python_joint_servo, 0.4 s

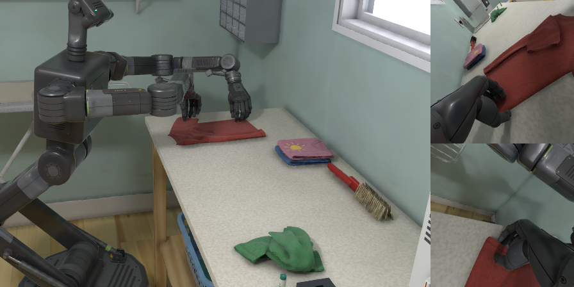R joints 97 -18 -93 72 86 -49 8, 363 313 877, 0 2 -100, 9 100 2, 28, tips 15 25 125, 21 68 125, 4 69 125, -13 69 122, -28 71 110. L joints 77 58 -62 75 105 -73 -51, 561 344 878, 1 -1 -100, -46 89 -1, 30, tips 15 -24 124, 21 -69 126, 4 -69 125, -13 -70 122, -28 -72 109. Torso joints 214. Base. Camera 677 -1661 1638, -9 91 -40, 99 11 3
right.servo_j([1.686, -0.321, -1.621, 1.261, 1.496, -0.863, 0.139])
right.gripper.move(0.028)
right.move_thumb(0.015, 0.025, 0.125)
right.move_index(0.021, 0.068, 0.125)
right.move_middle(0.004, 0.069, 0.125)
right.move_ring(-0.013, 0.069, 0.122)
right.move_little(-0.028, 0.071, 0.110)
left.servo_j([1.348, 1.013, -1.074, 1.306, 1.841, -1.279, -0.899])
left.gripper.move(0.030)
left.move_thumb(0.015, -0.024, 0.124)
left.move_index(0.021, -0.069, 0.126)
left.move_middle(0.004, -0.069, 0.125)
left.move_ring(-0.013, -0.070, 0.122)
left.move_little(-0.028, -0.072, 0.109)
torso.move(0.214)
base.move(0.000, 0.000, 0.000)

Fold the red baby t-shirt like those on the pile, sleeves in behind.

right.servo_j([1.677, -0.322, -1.626, 1.257, 1.491, -0.858, 0.136])
right.gripper.move(0.027)
right.move_thumb(0.015, 0.027, 0.125)
right.move_index(0.021, 0.067, 0.125)
right.move_middle(0.004, 0.068, 0.125)
right.move_ring(-0.013, 0.067, 0.122)
right.move_little(-0.028, 0.070, 0.110)
left.servo_j([1.341, 1.010, -1.074, 1.298, 1.841, -1.275, -0.907])
left.gripper.move(0.029)
left.move_thumb(0.015, -0.026, 0.124)
left.move_index(0.021, -0.067, 0.126)
left.move_ring(-0.013, -0.068, 0.122)
left.move_little(-0.028, -0.071, 0.109)
